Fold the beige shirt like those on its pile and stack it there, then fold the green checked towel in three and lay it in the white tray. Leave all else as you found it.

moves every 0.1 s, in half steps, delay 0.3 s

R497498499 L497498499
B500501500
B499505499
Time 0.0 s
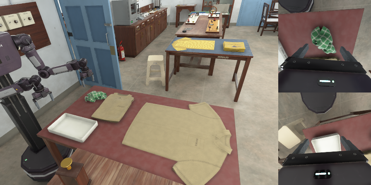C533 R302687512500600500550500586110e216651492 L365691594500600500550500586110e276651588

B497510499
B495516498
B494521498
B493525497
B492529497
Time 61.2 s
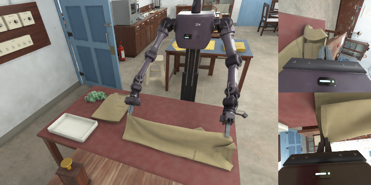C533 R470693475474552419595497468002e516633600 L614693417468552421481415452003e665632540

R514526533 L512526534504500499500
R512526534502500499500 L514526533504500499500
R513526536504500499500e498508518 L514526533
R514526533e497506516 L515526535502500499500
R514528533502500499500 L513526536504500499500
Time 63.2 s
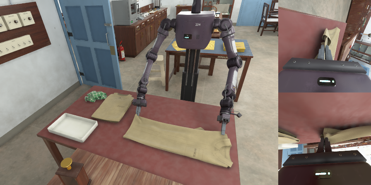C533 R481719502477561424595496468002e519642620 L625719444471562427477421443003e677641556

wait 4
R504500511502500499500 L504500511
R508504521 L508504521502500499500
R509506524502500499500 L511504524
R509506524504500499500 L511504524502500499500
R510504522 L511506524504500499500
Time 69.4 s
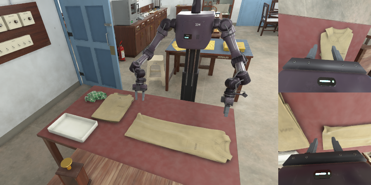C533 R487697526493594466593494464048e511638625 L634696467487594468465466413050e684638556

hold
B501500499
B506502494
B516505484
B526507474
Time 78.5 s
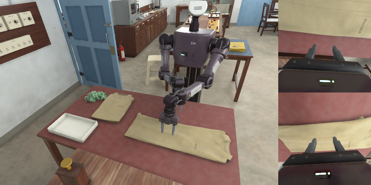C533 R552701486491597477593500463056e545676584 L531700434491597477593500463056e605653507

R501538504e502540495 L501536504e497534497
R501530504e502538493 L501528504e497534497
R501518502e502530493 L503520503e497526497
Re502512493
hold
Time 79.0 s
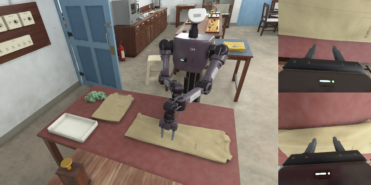C533 R552712486491597478593501463056e545687584 L531712435491597477593500463056e605664506

hold
hold
R499502503
R499502503 L501500502
R501512502 L498512501
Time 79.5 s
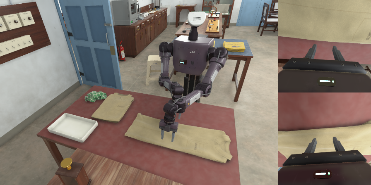C533 R552713486491597477593500463056e545689584 L532713435491597477593500463056e605666506

R500526500499500498500 L498526501
R497540499 L500536500
R497544499 L499542498
R497540499 L497540499501500502500
R497536499 L498534501
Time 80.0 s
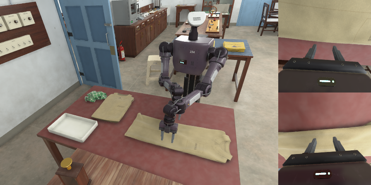C533 R552718486491597477593500463056e546690585 L531718434491597477593500463056e604666506

R500534500 L501532502
R501534502 L501532504
R501522504 L501518504
hold
R499504503
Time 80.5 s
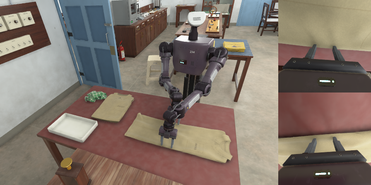C533 R551729485491597477593500463056e546691587 L531729433491597478593500463056e603663505

hold
L502504506
hold
R499504503502500499490 L502504506500500500490
R499504503502500499490 L504504505500500500490
R499506503500500500490 L504504505502500499490
hold
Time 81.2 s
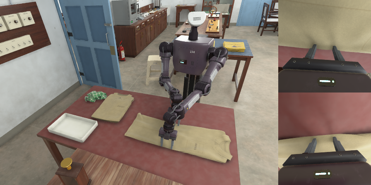C533 R551730485491597477593500463056e546691586 L531730433490597477593501463056e603663505

L501504504500500500503
hold
R501506502500500500492 L504504505500498500490
L504504505502498499490
L503504503502500499490
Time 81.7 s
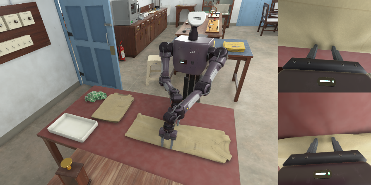C533 R551730485491597477593500463047e546691587 L530730433490597477593500463049e603663505

hold
hold
hold
R499506503501500497493 L502504506500500500494
hold
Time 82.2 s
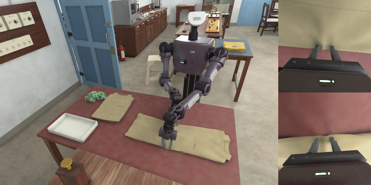C533 R551730485491597477593500463039e546691587 L531730433491597477593500463040e603663505

R499506503500500500500
hold
hold
hold
R501506502500500500492 L503504503500500500491
hold
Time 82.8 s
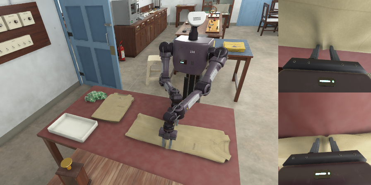C533 R551730485491597477593500463033e546691587 L530730433491597477593500463034e603663506

hold
R501506502502500499492 L503504503502500499494
hold
hold
R501506504499500498492 L504502505500500500490
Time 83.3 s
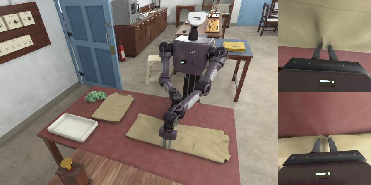C533 R551730485491597477593500463020e546690586 L530730433490597477593500463021e603663505

L503504503500500500490
L503504503
hold
hold
R501506502502500499495 L503504503500500500496
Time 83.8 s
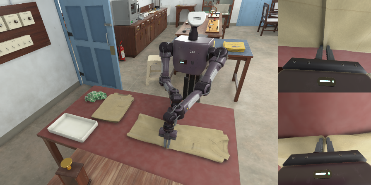C533 R551730485492597477593499463012e546691587 L530730433491597477593500463012e603663505

hold
hold
R501506504500500500495 L503504503500498500495
R501506504500500500495 L503504503500498500495
hold
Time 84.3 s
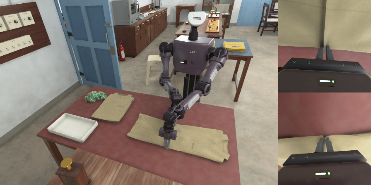C533 R551730485492597477593499463010e546691586 L530730433490597477593500463009e603663505

hold
hold
R501506504502498499490 L503506503502500499490
hold
hold
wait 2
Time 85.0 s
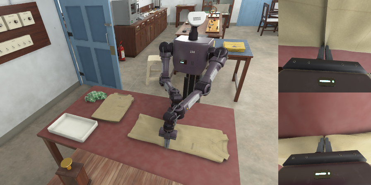C533 R551730485492597477593499464004e546691587 L531730433491597478593500464004e603663505

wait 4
R501504504 L501504504
R501496504e501490497 L501496504e497486497
R501484504e501478497 L503486503e497474497
R500470504e501466497 L503470501e497462497
R501458504e501460497 L503456503e497456497
R501450504e500456496 L501446504e497454497
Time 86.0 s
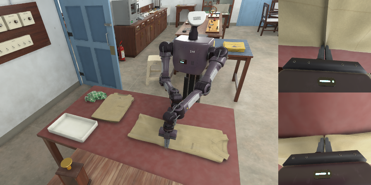C533 R551729485492597478593499464004e546689587 L531728433491597478593500464003e603661505

R501448504e502458493 L501448504e497454497
R499454503e502460495 L501454502e497454497
R501462502e500460496 L503460501e496454495
R501462502e500460496 L501460502e497452497
R500462504e501460497 L501460504e495452498
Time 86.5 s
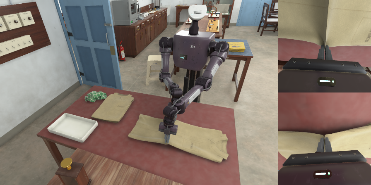C533 R551716485492597477593499464004e546678587 L531716433491597478593500464003e603651506

R501460504e503458497 L501458504e495452498
R501462504e502458495 L501460504e494452496
R501460504e500460496 L501458504e494452496
R501460502e500460496 L501460504e494452496
R499460503e500458496 L501458504e496452495
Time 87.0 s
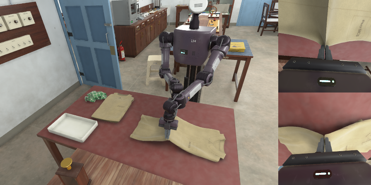C533 R551706485492597478593499464004e546667587 L531705433491597478593501464003e603640506

R501460504e502458495 L503458503e497452497
R501458504e502458495 L503458503e495450498
R501460504e500458496 L501460504e492450496
R499460503e500458496 L501458504e494450496
R499460503e502458495 L501458504e494450496
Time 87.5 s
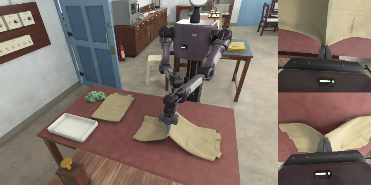C533 R551694485492597478593499464004e546656587 L531693433491597478593501464003e603630506

R501458504e502458495 L501458504e494450496
R501460504e500458496 L501458504e494450496
R501466504e500458496 L503464503e492448496
R500478504e503464497 L503476503e492452495
R500488504e503480497 L501488504e492470496
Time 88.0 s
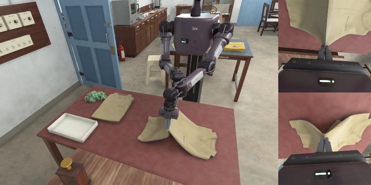C533 R551684485492597478593499464004e546645587 L531684433491597478593500464003e603618506

Le494486496
hold
hold
hold
hold
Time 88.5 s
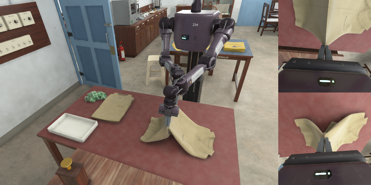C533 R551681485492597478593499464004e546641587 L531681433491597478593500464003e603614505

R501498504
hold
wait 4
Le497484491
L501496504e498474482
Le495466476
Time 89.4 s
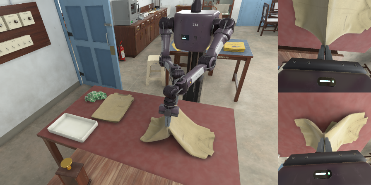C533 R551681485492597478593499464004e546641587 L531681433491597478593500464003e603614505

Le495462476
Le492458477
Le484452480
Le477446485
Le471440490
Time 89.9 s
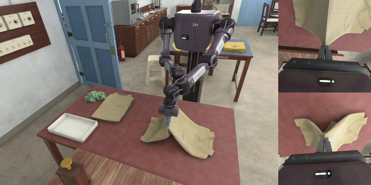C533 R551681485492597478593499464004e546641587 L530681433491597478593500464003e603607501

Le463438499
Le472456504
hold
hold
hold
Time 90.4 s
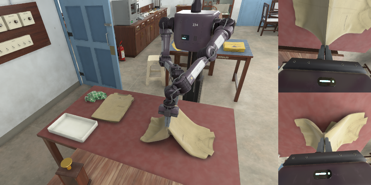C533 R551681485492597477593499464004e546641587 L530681433491597478593501464003e597594499

hold
hold
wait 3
Re492496490
hold
R500498504500500500500e493494486
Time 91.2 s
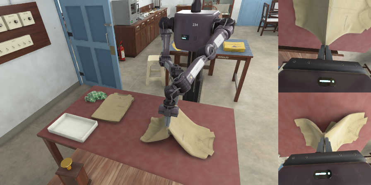C533 R551681485492597477593499464004e546641587 L530681433491597478593501464003e596594499

Re493492481
Re492490479
Re494490479
Re492488477
Re488486474
